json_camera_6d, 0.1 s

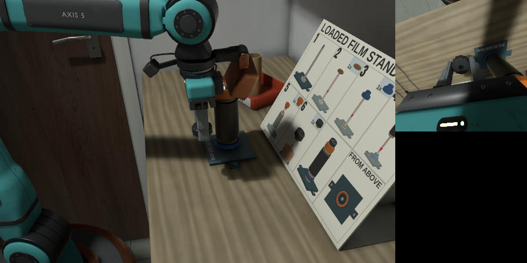R 9 -6 766, 8 85 52, -12 -51 85, 38. Camera 1391, -8 -85 -53
{"arm": {"position": [0.009, -0.006, 0.766], "rotation": [-0.990, 0.130, -0.058, -0.118, -0.513, 0.850], "gripper": 0.038}}

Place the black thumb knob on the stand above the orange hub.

{"arm": {"position": [0.024, -0.068, 0.775], "rotation": [-0.946, 0.230, -0.227, -0.313, -0.477, 0.821], "gripper": 0.023}}
